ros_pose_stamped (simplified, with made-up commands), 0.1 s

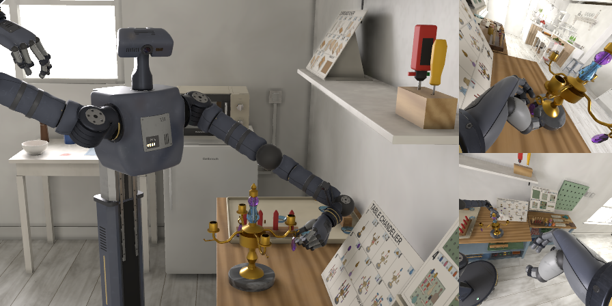R 221 -461 686, -9 33 -94, 97 26 0, 38, tips 15 21 124, 24 73 125, 7 73 125, -10 40 66, -22 39 59. L 561 186 126, -65 -59 -48, -67 74 0, 13, tips 17 -27 107, 17 -67 108, 7 -44 74, -10 -40 65, -22 -40 59. Base. Camera 1437 -1085 829, -65 71 -26, 74 68 1
right_pose: {position: {x: 0.2208, y: -0.4611, z: 0.6857}, orientation: {x: -0.601, y: -0.780, z: -0.105, w: 0.137}}
right_gripper: {position: 0.0375}
right_thumb: {thumb_x: 0.0148, thumb_y: 0.0205, thumb_z: 0.1241}
right_index: {index_x: 0.0243, index_y: 0.0733, index_z: 0.1250}
right_middle: {middle_x: 0.0066, middle_y: 0.0728, middle_z: 0.1253}
right_ring: {ring_x: -0.0099, ring_y: 0.0404, ring_z: 0.0661}
right_little: {little_x: -0.0216, little_y: 0.0393, little_z: 0.0592}
left_pose: {position: {x: 0.5614, y: 0.1864, z: 0.1261}, orientation: {x: 0.308, y: -0.803, z: 0.184, w: 0.476}}
left_gripper: {position: 0.0132}
left_thumb: {thumb_x: 0.0174, thumb_y: -0.0271, thumb_z: 0.1067}
left_index: {index_x: 0.0172, index_y: -0.0669, index_z: 0.1077}
left_middle: {middle_x: 0.0066, middle_y: -0.0436, middle_z: 0.0740}
left_ring: {ring_x: -0.0095, ring_y: -0.0398, ring_z: 0.0655}
left_little: {little_x: -0.0217, little_y: -0.0397, little_z: 0.0586}
base: {forward: 0.0000, left: 0.0000, turn_left: 0.000}

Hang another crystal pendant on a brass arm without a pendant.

right_gripper: {position: 0.0378}
right_thumb: {thumb_x: 0.0147, thumb_y: 0.0207, thumb_z: 0.1241}
right_index: {index_x: 0.0242, index_y: 0.0732, index_z: 0.1250}
right_ring: {ring_x: -0.0099, ring_y: 0.0404, ring_z: 0.0663}
right_little: {little_x: -0.0214, little_y: 0.0393, little_z: 0.0592}
left_pose: {position: {x: 0.5625, y: 0.1866, z: 0.1270}, orientation: {x: 0.308, y: -0.803, z: 0.184, w: 0.476}}
left_gripper: {position: 0.0129}
left_thumb: {thumb_x: 0.0173, thumb_y: -0.0270, thumb_z: 0.1067}
left_index: {index_x: 0.0169, index_y: -0.0668, index_z: 0.1076}
left_middle: {middle_x: 0.0066, middle_y: -0.0437, middle_z: 0.0743}
left_ring: {ring_x: -0.0095, ring_y: -0.0399, ring_z: 0.0651}
left_little: {little_x: -0.0208, little_y: -0.0389, little_z: 0.0597}
base: {forward: 0.0000, left: 0.0000, turn_left: -0.001}
